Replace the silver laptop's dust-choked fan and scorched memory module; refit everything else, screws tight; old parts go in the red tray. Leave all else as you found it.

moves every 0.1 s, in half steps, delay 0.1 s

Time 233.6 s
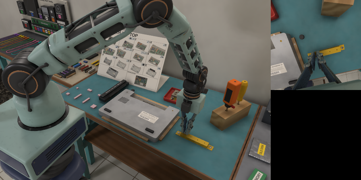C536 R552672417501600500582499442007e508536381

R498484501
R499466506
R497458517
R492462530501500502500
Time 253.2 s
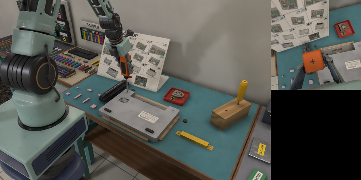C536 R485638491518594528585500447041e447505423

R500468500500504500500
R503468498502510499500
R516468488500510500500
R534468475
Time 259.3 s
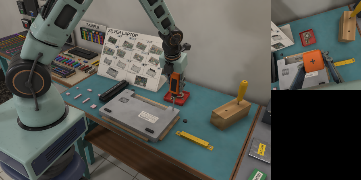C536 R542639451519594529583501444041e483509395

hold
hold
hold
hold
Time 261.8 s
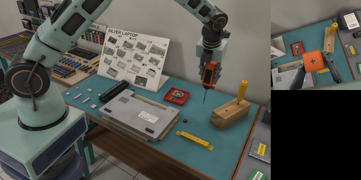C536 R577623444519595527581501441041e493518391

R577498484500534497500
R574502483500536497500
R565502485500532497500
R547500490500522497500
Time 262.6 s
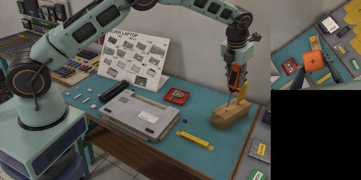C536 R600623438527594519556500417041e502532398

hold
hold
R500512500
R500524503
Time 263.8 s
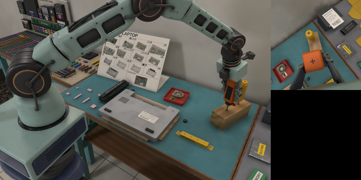C536 R600641439528594519556500417041e506539399

hold
R500502500
hold
hold
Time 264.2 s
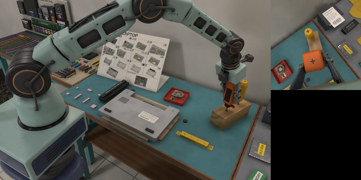C536 R600644439529594519556500417041e506540400

R500504500500500500533
hold
hold
hold
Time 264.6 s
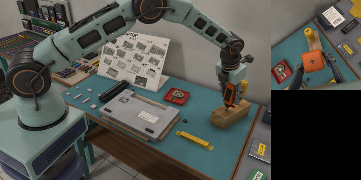C536 R600645439528594519556500417060e507541400

hold
hold
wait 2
R485498489
R466496477
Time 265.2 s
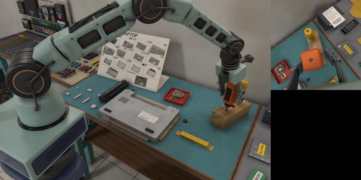C536 R600645439528594519556500417074e507541400

R445492466
R432494461500500500462
R430504472496494505500
R435518488491488509500
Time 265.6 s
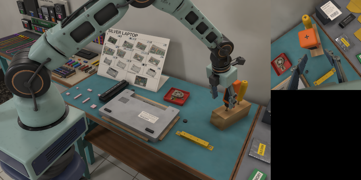C536 R590644432529594519556500417073e501529395

R436536507486482515500
R432548522484478519500
R431554528483476517500
R428556527481474519500
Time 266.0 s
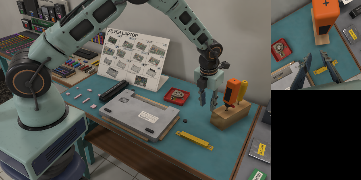C536 R575650433518597514566498425036e499528398

R430556526481474519500
R439554525485478516500
R456554517489484513500
R473550510493490507500
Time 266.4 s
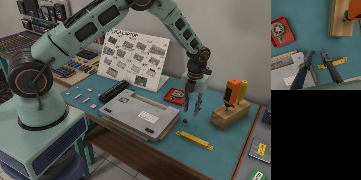C536 R559664439503600502580499440036e500534407

R486540505498496504500
R494528502
R497516500
hold
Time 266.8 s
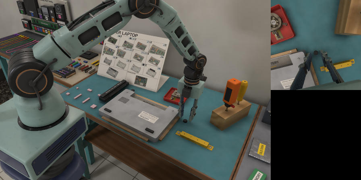C536 R556672440500600500582500442036e502540411

hold
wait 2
R502508503
R503516508
R502520506
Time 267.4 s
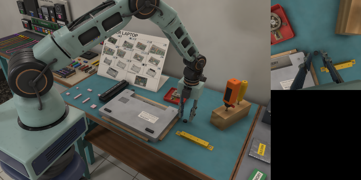C536 R556673440500600500581500442036e502541411

R501518502
R500510500
hold
hold
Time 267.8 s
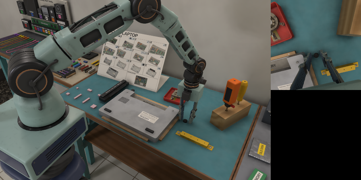C536 R557676441500600500581500442036e503544412

R498500501500500500476
hold
hold
hold
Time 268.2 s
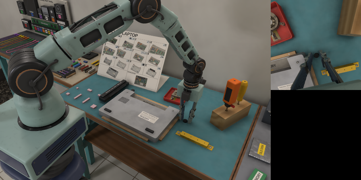C536 R557676441500600500582500442029e503544412

hold
hold
hold
R500500500500500500504
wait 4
R500478500
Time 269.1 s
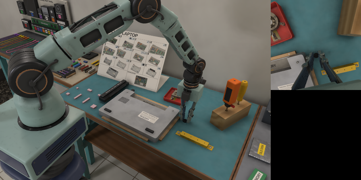C536 R557676441500600500582500442019e503544412

R498456501
R490446510
R475454520
R455472537
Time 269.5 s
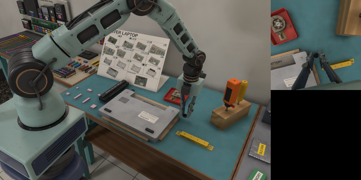C536 R555668442500600500581500442019e501539411

R442492547
R452502540
R470502524
R485502511
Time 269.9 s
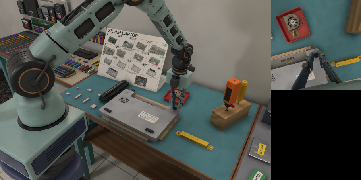C536 R545666451500600500582499442019e495533416

hold
hold
hold
hold
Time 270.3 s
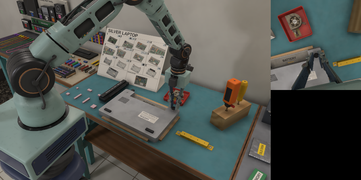C536 R543666452500600500582500442019e494533417

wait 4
R498506501
R497512502
R498514501
R500512500
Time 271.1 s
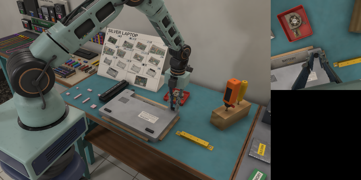C536 R543667452500600500582500442019e494534417

R500508500
hold
hold
R500500500500502500510
hold
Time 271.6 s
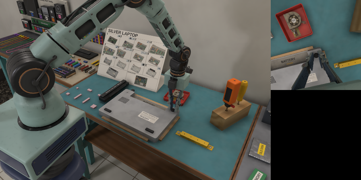C536 R543669452500600500582500442019e495535418

hold
hold
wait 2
R500498500
R500492500
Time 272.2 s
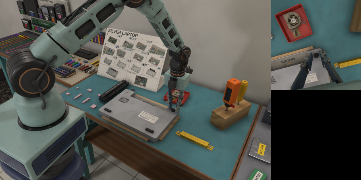C536 R543669452500600500581500441029e495535418

R499486498
R496488495
R495492494500498500500
R496496495
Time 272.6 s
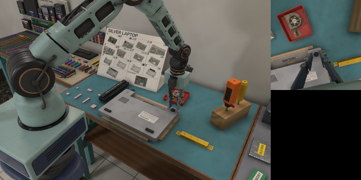C536 R543667451500600500581500441029e494533417

hold
hold
R500500500500500500479
hold
